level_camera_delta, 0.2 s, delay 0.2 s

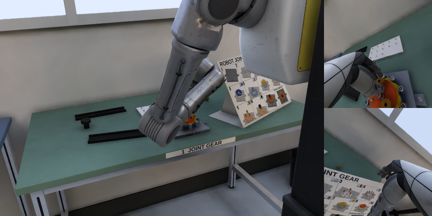R 502 161 1271, 0 100 0, -35 0 94, 104, tips 9 -10 133, 25 112 135, 7 113 135, -11 113 131. L 67 439 1079, 0 100 0, 73 0 -69, 19, tips 16 -34 134, 26 -68 135, 7 -69 136, -11 -44 71. Base. Camera 514, -2 37 93, 100 5 0

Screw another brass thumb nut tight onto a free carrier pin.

R500500500500500500500t500500500i500500500r500500500 L498501499500574500482t502479492i498509497m499511495r500500497 B500500500
